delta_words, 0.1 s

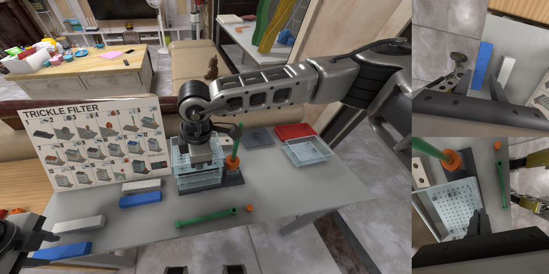R -19 370 235, 0 100 0, 18 0 -98, 3. L -405 484 49, 0 100 0, -15 0 99, 39. Base. Camera 1313, 0 74 68, 100 0 0

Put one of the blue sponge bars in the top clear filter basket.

R right 0 tipaway 0 close 3 L right 1 down 9 near 1 tipaway 0
